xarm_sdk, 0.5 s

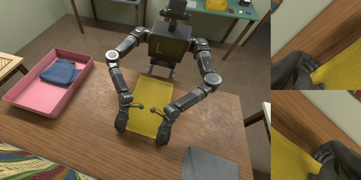R 703 -127 16, -3 0 -100, 100 6 -3, 40, tips 15 19 125, 21 74 125, 4 74 125, -13 74 122, -28 76 109. L 705 103 16, -3 0 -100, -100 5 3, 40, tips 15 -19 124, 21 -74 126, 4 -74 125, -13 -73 122, -27 -77 110. Base. Camera 972 16 870, -55 -16 -82, -31 95 2
right.set_servo_cartesian([703.3, -127.1, 15.6, -178.0, 0.0, 93.3])
right.set_gripper_position(353)
right.move_thumb(14.8, 18.9, 124.6)
right.move_index(20.6, 73.8, 125.2)
right.move_middle(4.4, 73.7, 125.1)
right.move_ring(-12.6, 73.6, 121.7)
right.move_little(-27.7, 76.2, 109.3)
left.set_servo_cartesian([704.9, 103.4, 15.7, 178.2, -0.1, -92.7])
left.set_gripper_position(354)
left.move_thumb(14.7, -18.8, 124.3)
left.move_index(20.9, -73.8, 125.6)
left.move_middle(4.1, -73.8, 125.0)
left.move_ring(-12.7, -73.2, 121.7)
left.move_little(-27.3, -77.0, 109.5)
base.move(0.0, 0.0, 0.0)

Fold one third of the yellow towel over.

right.set_servo_cartesian([697.0, -128.3, 13.4, -178.1, 0.1, 93.3])
right.set_gripper_position(215)
right.move_thumb(14.9, 26.9, 124.6)
right.move_index(20.6, 65.6, 125.2)
right.move_middle(4.4, 64.9, 125.1)
right.move_ring(-12.6, 64.2, 121.7)
right.move_little(-27.8, 67.3, 109.4)
left.set_servo_cartesian([697.3, 104.3, 13.4, 177.9, 0.0, -92.7])
left.set_gripper_position(217)
left.move_thumb(14.6, -25.2, 124.2)
left.move_index(20.9, -63.3, 125.2)
left.move_middle(4.1, -66.1, 125.0)
left.move_ring(-12.7, -63.9, 121.7)
left.move_little(-27.3, -70.4, 109.5)
base.move(-0.1, 0.0, 0.0)
